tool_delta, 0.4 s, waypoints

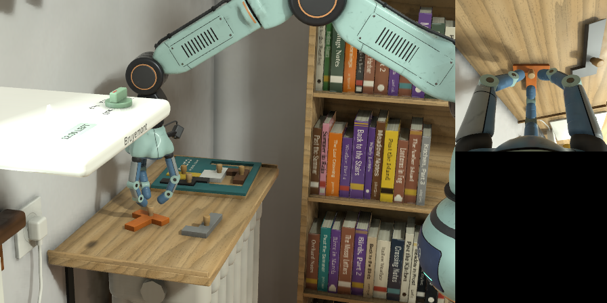R -148 552 1416, 0 100 -1, 43 -1 -90, 26, tips 0 -21 146, 18 10 146, -18 10 146. Camera 1443, 0 31 95, 100 -1 0

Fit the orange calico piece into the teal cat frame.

R500500521500501500499t500500500i500500500m500500500
